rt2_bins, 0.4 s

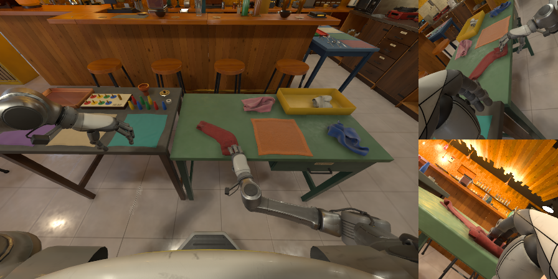R 527 -118 787, 67 8 -74, 73 9 67, 82, tips 11 3 134, 25 102 136, 7 101 135, -11 100 132. L 451 342 1002, 0 1 -100, -50 87 0, 71, tips 12 -8 134, 25 -94 136, 6 -95 135, -12 -95 131. Base. Head 0 50. Camera 131 1 1414, 64 0 -77, 0 -100 0

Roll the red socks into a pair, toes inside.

0 122 127 124 133 89 127 67 128 132 128 128 127 128 128 128 128 128 125 128 128 128 128 128 128 128 81 128 128 128 128 128 128 128 128 128 128 128 128 128 128 128 128 128
